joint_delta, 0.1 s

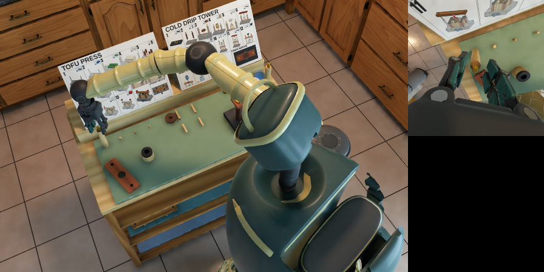R joints 95 4 64 59 109 72 -75, 908 102 157, -2 1 -100, -82 -57 1, 42. Torso joints 732. Base. Camera -193 465 1627, 42 -36 -83, -71 -70 -6

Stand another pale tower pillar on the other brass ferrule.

R485497495493492488499500 B500500500
